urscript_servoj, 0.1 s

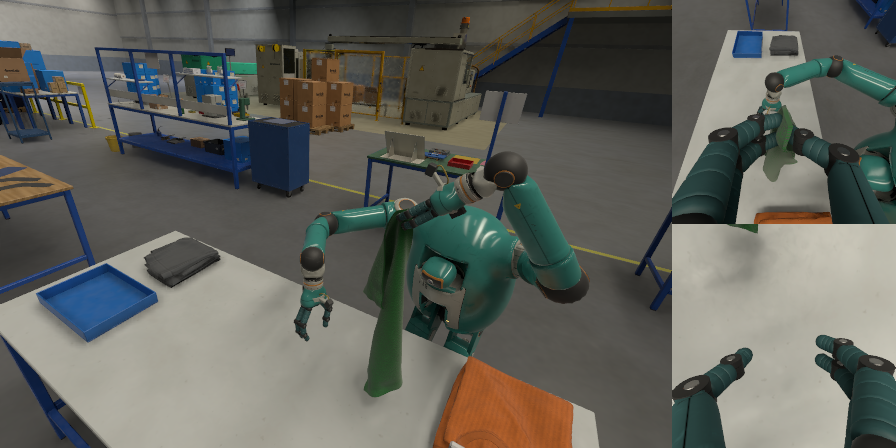R joints 84 52 -58 81 88 -86 45, 571 -168 164, 9 18 -98, 100 -1 9, 70, tips 0 -44 146, 12 43 147, -12 43 147. L joints 114 48 -32 70 113 -95 76, 475 30 591, 12 -74 -66, -99 -17 0, 0, tips 0 5 142, 12 -9 145, -12 -8 145. Torso joints 470. Base. Camera 1074 386 909, -64 -62 -45, -71 70 5
servoj([1.4659, 0.9102, -1.0099, 1.4069, 1.5372, -1.5035, 0.7821]) # right
rq_move(114) # right
set_thumb([0.000, -0.044, 0.146]) # right
set_index([0.012, 0.043, 0.147]) # right
set_middle([-0.012, 0.043, 0.147]) # right
servoj([1.9815, 0.8451, -0.5580, 1.2286, 1.9693, -1.6581, 1.3203]) # left
rq_move(255) # left
set_thumb([0.000, 0.005, 0.142]) # left
set_index([0.012, -0.009, 0.145]) # left
set_middle([-0.012, -0.008, 0.145]) # left
set_torso([0.470])
set_base([0.000, 0.000, 0.0000])

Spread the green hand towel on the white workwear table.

rq_move(113) # right
set_thumb([0.000, -0.016, 0.128]) # left
set_index([0.012, 0.009, 0.135]) # left
set_middle([-0.012, 0.010, 0.135]) # left
set_base([0.000, 0.000, 0.0001])
